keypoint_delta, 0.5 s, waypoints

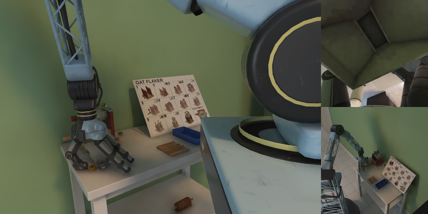R -242 347 647, 0 100 0, 100 0 -3, 32, tips 0 -29 158, 30 125 157, 0 26 160, -30 122 160. Base. Camera 1155, -1 22 98, 100 4 0

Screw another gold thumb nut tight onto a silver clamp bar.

R500504500514501500483501500t500505500i500499500m500492500r500503497 B500500500
